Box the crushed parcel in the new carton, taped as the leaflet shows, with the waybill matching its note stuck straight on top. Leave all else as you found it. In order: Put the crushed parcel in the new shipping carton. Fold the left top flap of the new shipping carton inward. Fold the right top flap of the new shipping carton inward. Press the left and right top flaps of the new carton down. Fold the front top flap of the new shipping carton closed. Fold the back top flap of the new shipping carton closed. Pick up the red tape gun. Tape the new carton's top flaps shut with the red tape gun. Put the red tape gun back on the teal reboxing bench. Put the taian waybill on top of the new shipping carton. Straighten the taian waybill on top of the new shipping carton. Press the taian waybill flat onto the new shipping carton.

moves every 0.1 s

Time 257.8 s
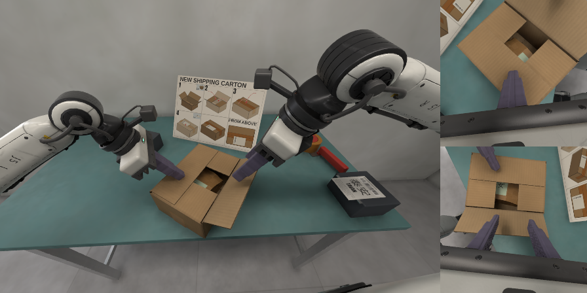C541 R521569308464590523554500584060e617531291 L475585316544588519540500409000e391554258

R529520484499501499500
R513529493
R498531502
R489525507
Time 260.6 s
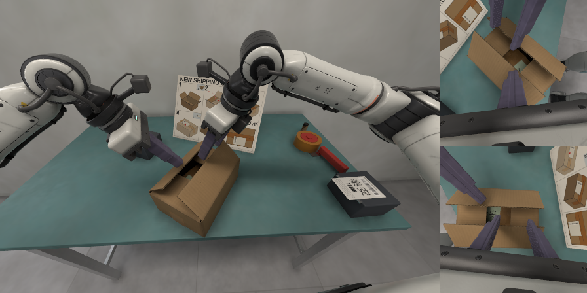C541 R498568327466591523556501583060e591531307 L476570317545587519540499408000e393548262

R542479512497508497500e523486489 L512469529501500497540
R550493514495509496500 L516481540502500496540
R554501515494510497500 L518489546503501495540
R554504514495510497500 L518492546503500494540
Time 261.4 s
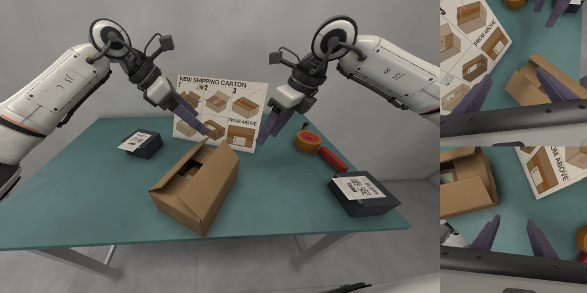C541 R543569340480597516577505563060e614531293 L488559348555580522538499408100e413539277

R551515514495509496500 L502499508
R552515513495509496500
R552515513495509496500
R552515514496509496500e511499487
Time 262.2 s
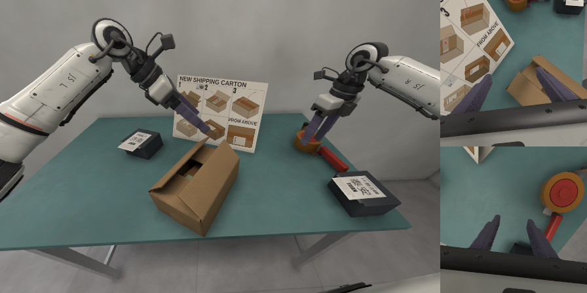C541 R589582352493600504592504538060e624534283 L489559349556580523539499408100e414539278

R552515513496509496500
R551515513495509496500
R548514513496509496500
R542512512497508497500
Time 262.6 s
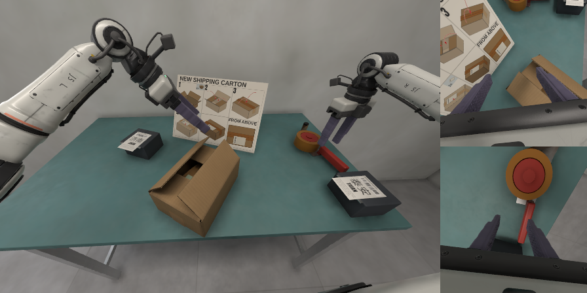C541 R611588357498600497597502525060e622534285 L489559349556580523539499408100e414539278

R530508508498505497500
R518505505499503498500
R508502503
hold
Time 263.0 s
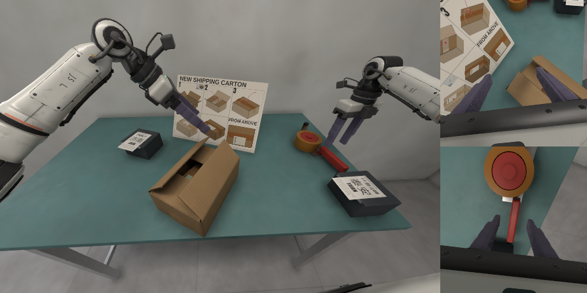C541 R618590359500600496598501521060e620535287 L489559349556580523539499408100e414539278

R499500501500500499500
hold
hold
R500504500
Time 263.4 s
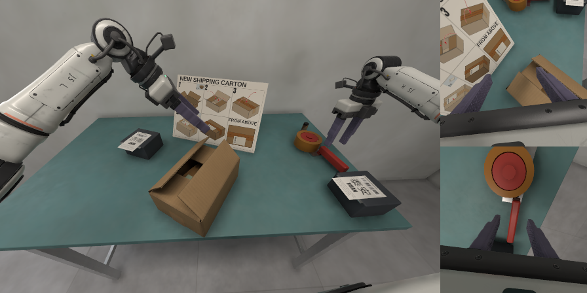C541 R618591359500600496598501521060e620535288 L489559349556580523539499408100e414539278

R501510500
R501518500
R501524499500500499500
R501527499
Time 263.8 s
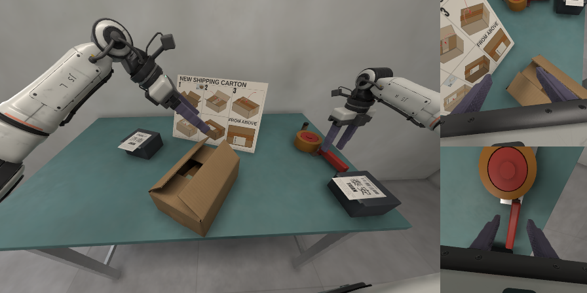C541 R618599359501600495598500521060e620537287 L489559349556580523539499408100e414539278

R501528499
R501524499
R500518499
R500512499
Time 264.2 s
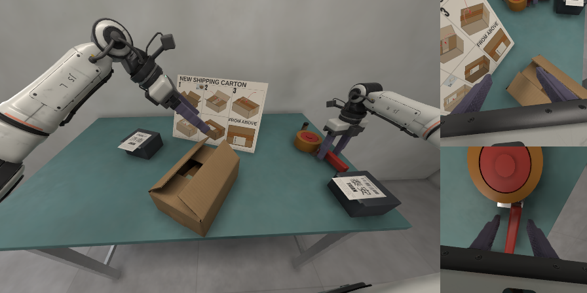C541 R618609358501600495598500521060e621540286 L489559349556580523539499408100e414539278

R500509499
R500505500
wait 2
R500500500500500500460
R500500500500500500460
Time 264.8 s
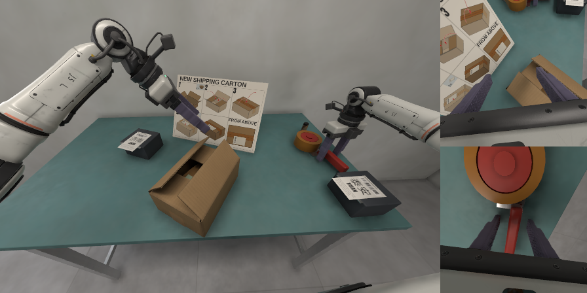C541 R618611358501600496598500520060e621541286 L489559349556580523539499408100e414539278

R500500500500500500460
R500500500500500500460
R500500500500500500470
hold
R500499500
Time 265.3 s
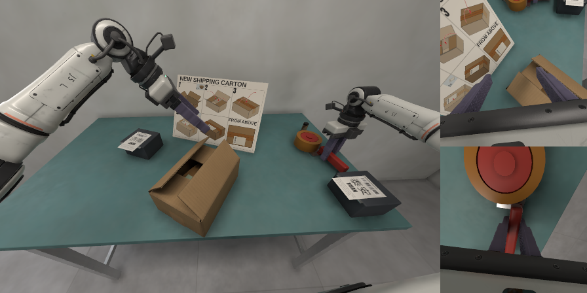C541 R618611358501600496598500520022e621541286 L489559349556580523539499408100e414539278

R500493500
R500485500
R497471501501500501500
R493458501501501502500
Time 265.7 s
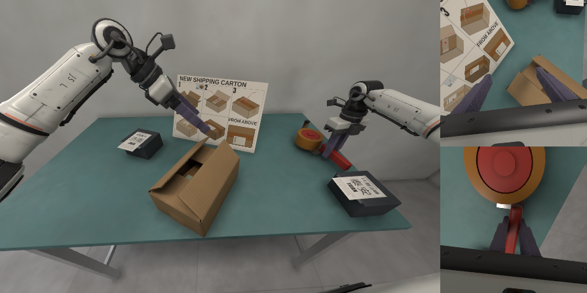C541 R618604358501600494598500520022e621539286 L489559349556580523539499408100e414539278

R482454500498505505500
R469456499496508508500
R460460499494510509500e484484514
R457462498493512510500
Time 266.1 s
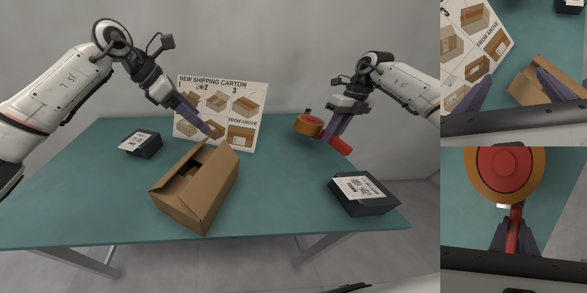C541 R606586357491599488599510509022e616533292 L489559349556580523539499408100e414539278

R456463498493512511500
R456464498494512511500
R456464499494512511500e486483508
R457464499493513511500e486477507
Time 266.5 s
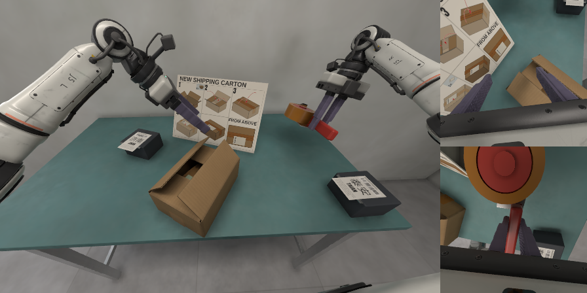C541 R587570356472594480596526488022e608527297 L489559349556580523539499408100e414539278

R460464499493513511500e487478505
R462466499493512511500e489483502
R463467498494512511500e494487502
R464467498494513511500e498490500
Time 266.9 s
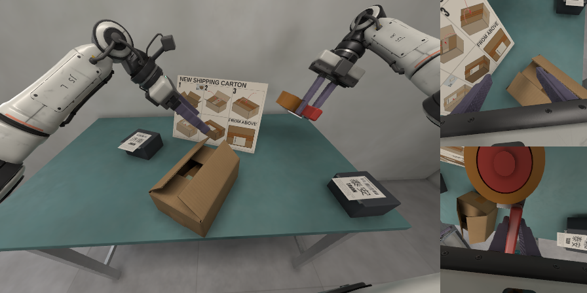C541 R569556355454585476586537467022e602519300 L489559349556580523539499408100e414539278

R466468499493513511500e498494499
R468468500493513511500e499496500
R470469502493512511500e499498498
R473469503494512511500
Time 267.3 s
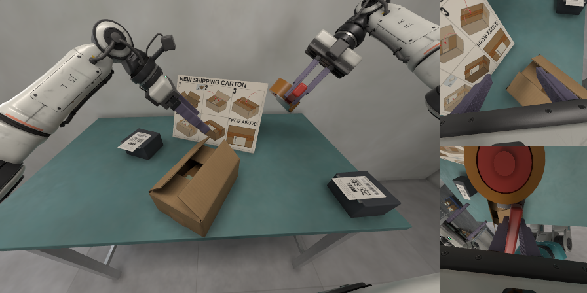C541 R555542355436573477571545446022e601517300 L489559349556580523539499408100e414539278

R476469505493513511500
R479470507493513511500
R481470509494513511500
R484470510494512511500
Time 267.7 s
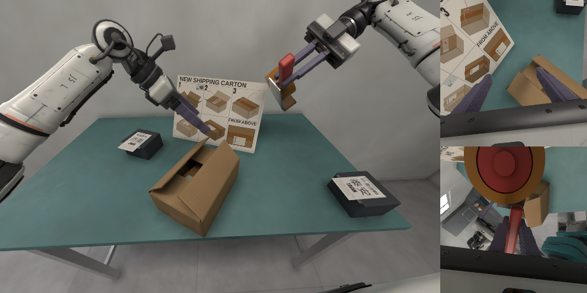C541 R545529358421559483551547428022e601517299 L489559349556580523539499408100e414539278

R487470511493512511500
R488471512493513511500
R489471513493513511500
R492471515493513511500
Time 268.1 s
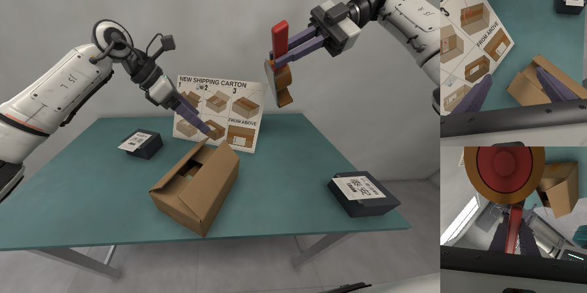C541 R540517363410543493528544415022e602517299 L489559349556580523539499408100e414539278

R494471517493513510500
R496472517493512510500
R498472518493512511500
R499473520493513511500
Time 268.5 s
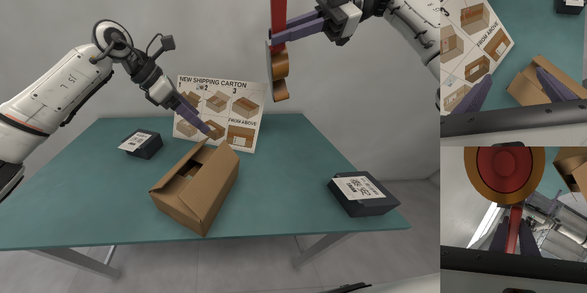C541 R538504371404528506504535406022e603517298 L489559349556580523539499408100e414539278

R498476522493513510500
R495479523493513510500
R491483526493513511500
R489488528493513511500
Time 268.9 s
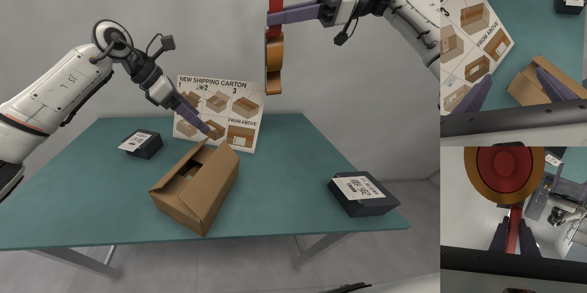C541 R535495382404514523480522405022e604518298 L489559349556580523539499408100e414539278

R485493530493513510500
R482497532493513510500
R480500534492513511500
R479503535492513511500
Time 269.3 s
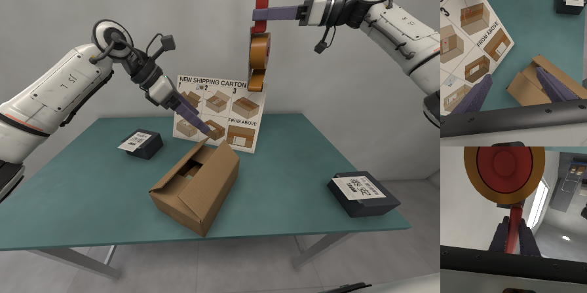C541 R528494396409502540460506409022e602521300 L489559349556580523539499408100e414539278

R480503533493512509500
R482503529494510508500
R488501520496508506500
R493501512497505504500
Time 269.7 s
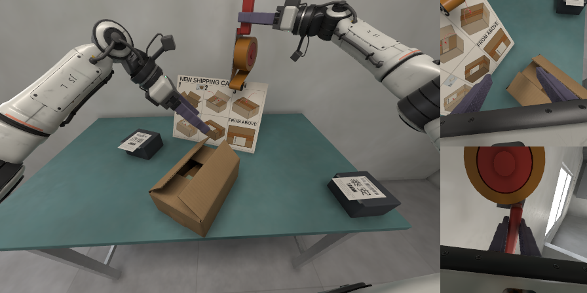C541 R521495408416495554447492416022e596523303 L489559349556580523539499408100e414539278

R497500505
hold
hold
hold
hold
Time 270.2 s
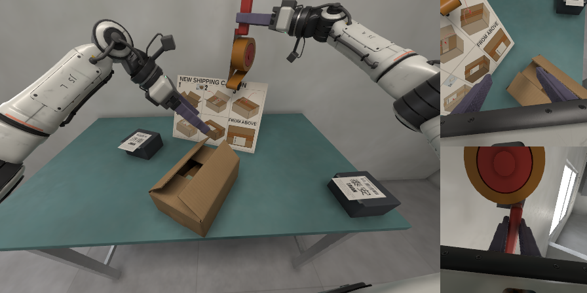C541 R520496410417495555445490417022e595523304 L489559349556580523539499408100e414539278

hold
R500498499
R500497498
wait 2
R500499500
hold
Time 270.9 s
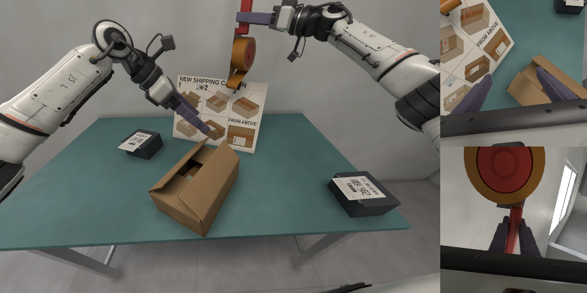C541 R520495410417495555445490417022e596523304 L489559349556580523539499408100e414539278

B495500502
B484500506
B469500512
B456499517
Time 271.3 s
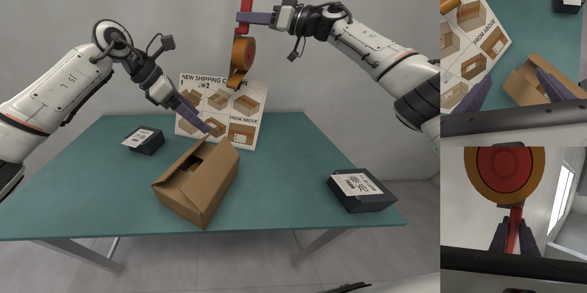C541 R520496410417495555446490417022e595523303 L489560349556580522539498408100e414539277

B448499521
R500498498 L499499499 B446499522
B451499520
L500500500 B461499516
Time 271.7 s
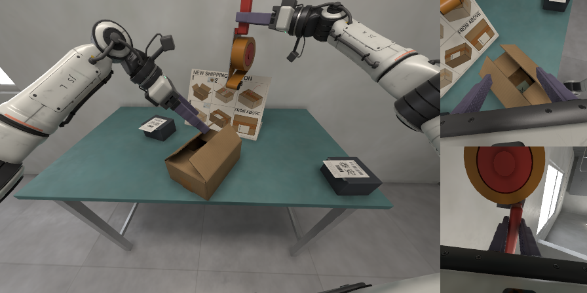C540 R519495409417495555445490417022e596523304 L488559350556580523539499408100e414539278

B475500510
R501501502
hold
hold
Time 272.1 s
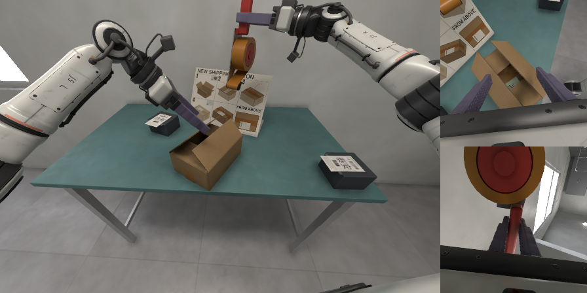C541 R520495409417495555445490417022e596523304 L489559349556580523539499408100e414539278

hold
hold
hold
hold
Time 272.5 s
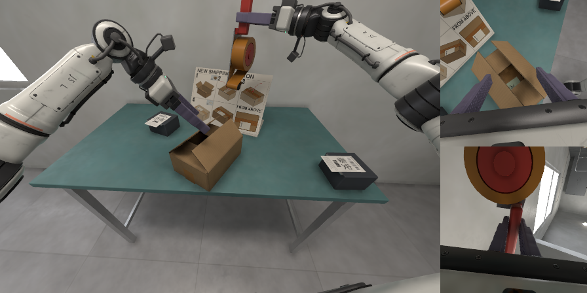C541 R520495409417495555445490417022e596523304 L489559349556580523539499408100e414539278

hold
R500500499 L500500499
R500504499 L500504498
R500511499 L500510496501500500500
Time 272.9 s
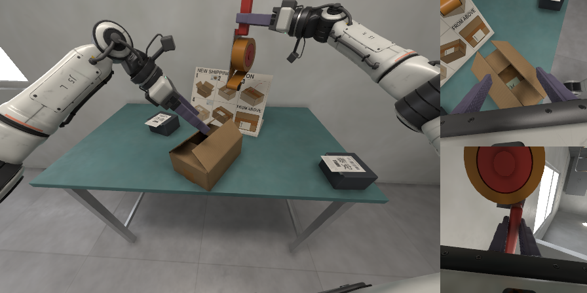C541 R520496409417495555445490417022e596524304 L489560349556580523539499408100e414540278

R500522498 L500518496
R499533497 L499524496
R500542497 L500528498
R500547496 L500530499
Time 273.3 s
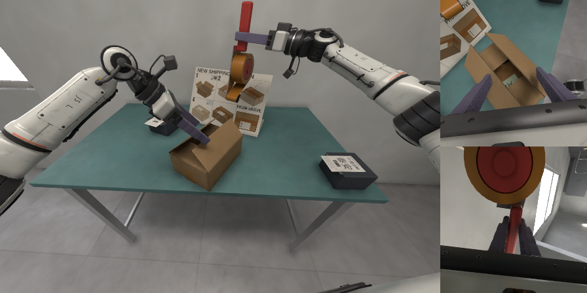C541 R519510409417495556445490417022e600532302 L489570348556580524539500408100e411546275

R500546495 L500530500
R498543495 L500528500
R497538494 L499526499
R496533494 L499521500
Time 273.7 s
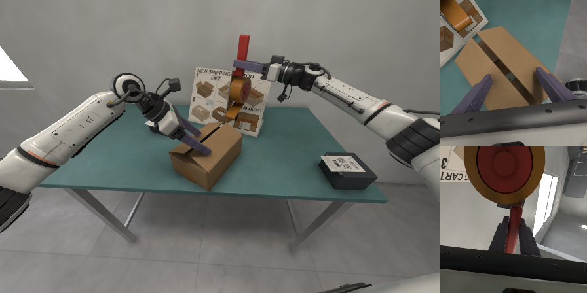C541 R519530406417495556445490417022e603544300 L489581348556579524539500408100e410552274

R495530493500500499500 L498516500
R494530492 L498513500
R494530492 L498511500
R495528492501500500500 L498508500
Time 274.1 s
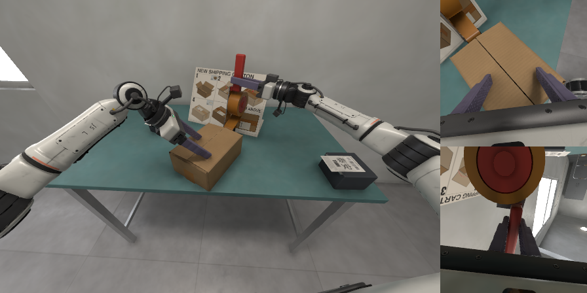C541 R517544403417495556445490417022e605551298 L489584348557579524539500408099e410554273

R496521494
R497514496
R498506498
R499501500
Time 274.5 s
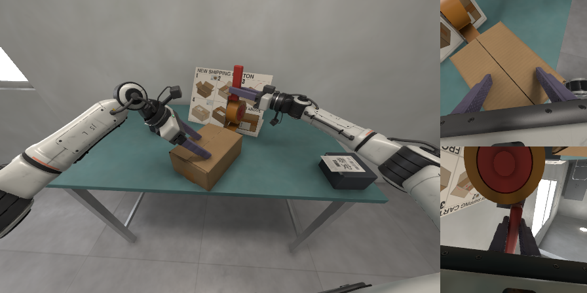C541 R516550401417495556445491417022e605556296 L489584348557579524539500408099e410554273

hold
hold
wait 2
R500500502
R499500503
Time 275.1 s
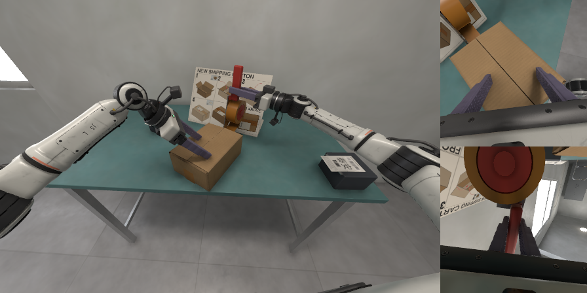C541 R516551402417495556445491417022e605556297 L489584348557579524539500408099e410554273

hold
hold
hold
R497499496
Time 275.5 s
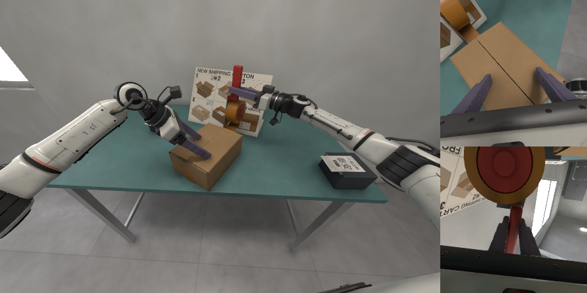C541 R515551402417495556445491417022e604556297 L489584348557579524539500408099e410554273

R495499491
R493500488
R493498488501500499500
R493491491502499499500
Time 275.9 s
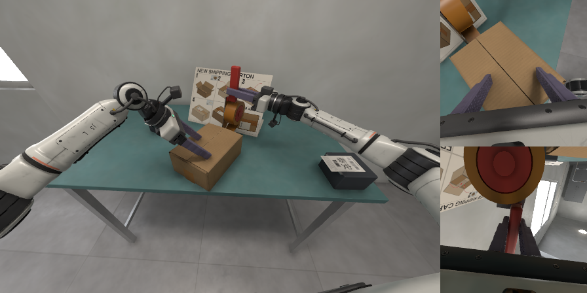C541 R513550397417495556444494417022e607556295 L489584348557579524539500408099e410554273

R494484493501499500500
R494480493501499500500
R495480493500499499500
R495480494500499500500
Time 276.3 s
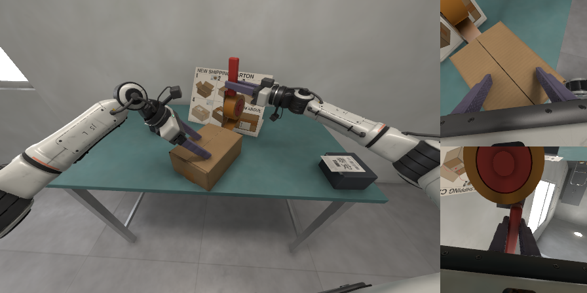C541 R511542394417495555445499417022e609551295 L489584348557579524539500408099e410554273

R495480494501500500500
R494483494501500500500
R495485493501500500500
R494489493501499499500
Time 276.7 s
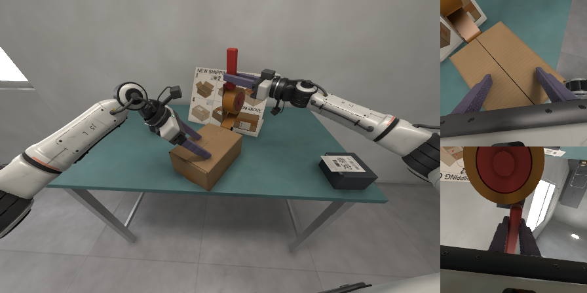C541 R509535392417495555444505417022e610547295 L489584348557579524539500408099e410554273

R494491492501499499500
R493494492502500499500
R493496492502500499500
R494496492502500499500
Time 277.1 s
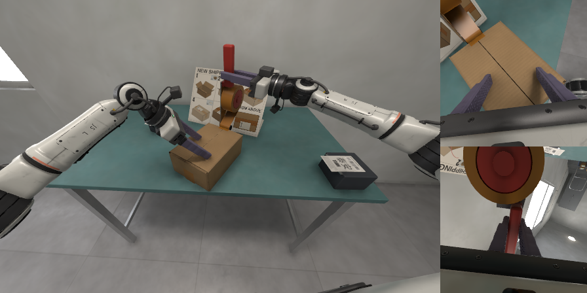C541 R507533388417495555445510417022e611544295 L489584348557579524539500408099e410554273

R494496490502499499500
R491497487502499499500
R488498484502500499500
R486500481501499499500
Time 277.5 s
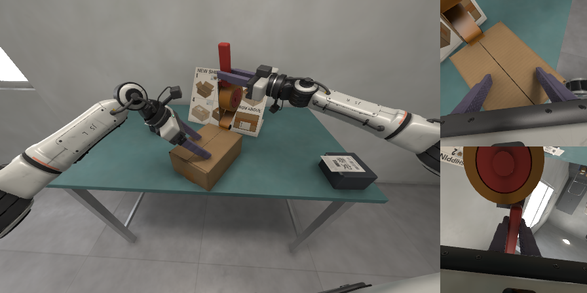C541 R503531383417494555445518418022e613542294 L489585348556579524539500408099e410554273

R486503481501499499500 L498505501
R489504485502500498500 L496503506500501501500
R492503489503500497500 L492500513501502500500
R496502494 L486495524503504499500
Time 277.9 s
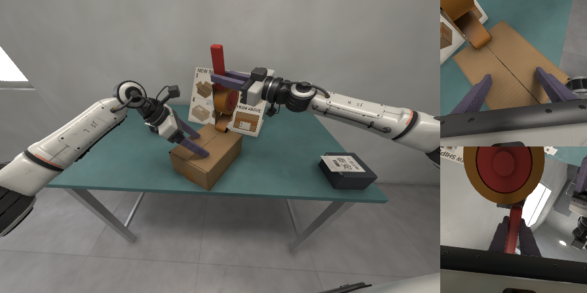C541 R499531376416495555446522419022e614539293 L486585352557579523537501407100e411554274

L483490531505506498460
R500502500 L484489525506507498460
L485492515506508498460
L482496498508510497500
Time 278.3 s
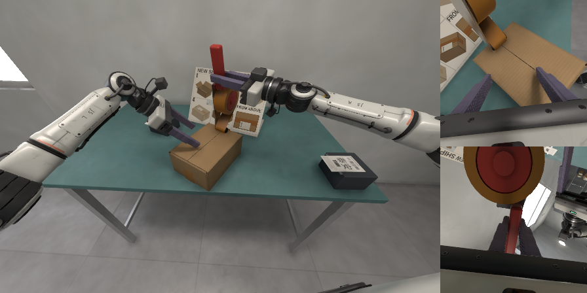C541 R499531376416495554446522419022e614539293 L479581360563574523525508404100e414550276

L481498485509512496500
L480500479509512495500
L482501479508512495460
L486503484506510497460
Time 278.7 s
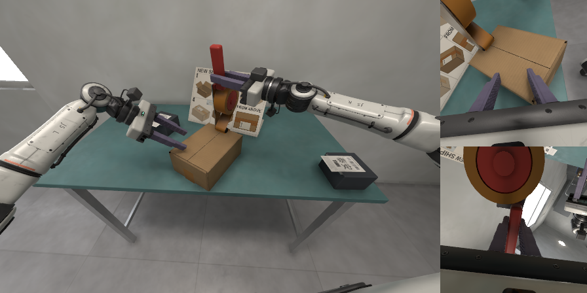C541 R499531376416495554446522419022e614539293 L471581352571567521509521403060e404556269

L491504490503506498460
L497507496501503499460
L499510499500501500460
L500511500500500500460
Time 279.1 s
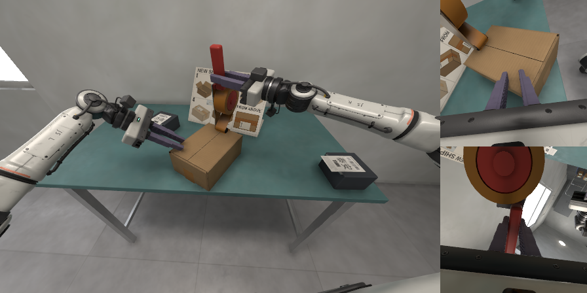C541 R499531376416495554446522419022e614539293 L469584350573566519505523403013e402559267

L500510501500500500476
L500509502
hold
L500507500
hold
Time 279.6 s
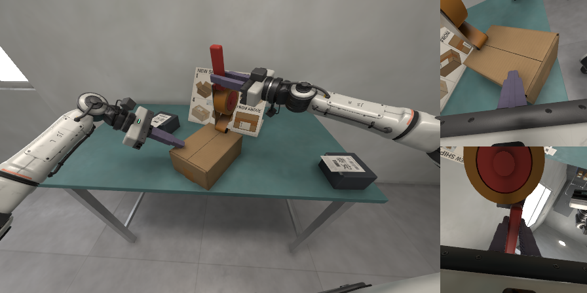C541 R499531376416495554446522419022e614539293 L469584350574565519505523403000e402560267

R499502501
R496502496501500499500
R492503490503500498500
R485505480506500496500
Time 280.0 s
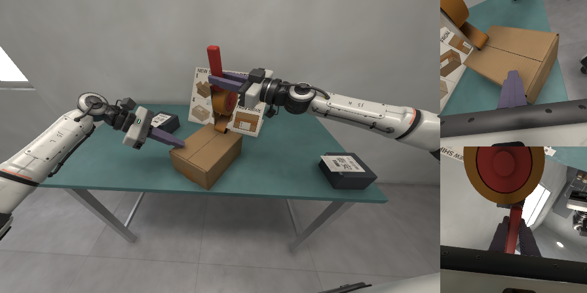C541 R496531373416495555446526420022e614538293 L469584350574565519505523403000e402560267

R478507471508500494500
R475508465509500494500
R474509464509500494500e492479505
R474509464508500494500e489480507
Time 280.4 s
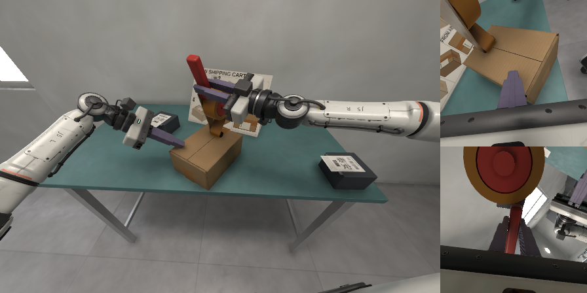C541 R486533358417495555449544426022e613530294 L469584350574565519505523403000e402560267

R473510464508500494500
R474511464508500494500
R474513464508499494500
R474514464507499494500e478489513
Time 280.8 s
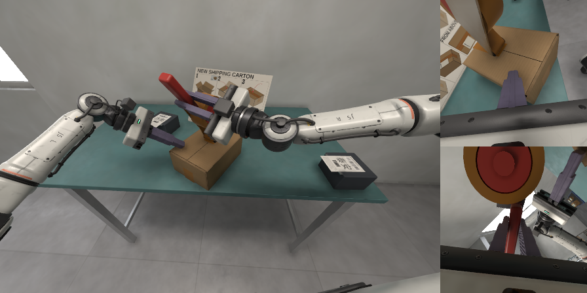C541 R475538342416495554454561435022e606524299 L469584350574565519505523403000e402560267

R474514465507499494500
R474514465507499494500
R475513465506499495500
R477513468506499496500e465497513
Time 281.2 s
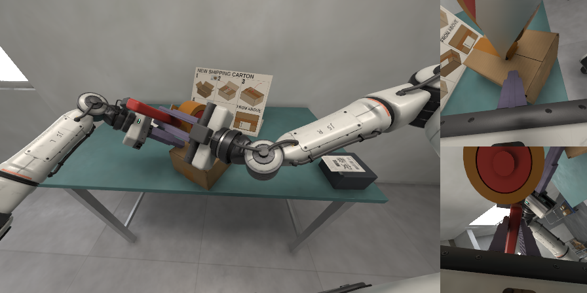C541 R465542327416496554461573444022e593520305 L469584350574565519505523403000e402560267

R480513472505499496500
R481512474504499496500
R481512475504500497500
R481513474504500497500
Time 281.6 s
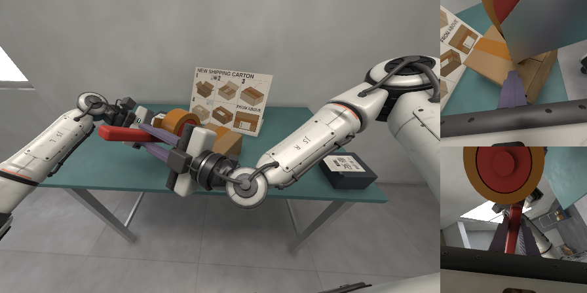C541 R457547315416497554467582453022e577519309 L469584350574565519505523403000e402560267

R481513474504499497500e464504506
R482513475504499497500e462503503
R482512476504499497500
R484511479503499497500
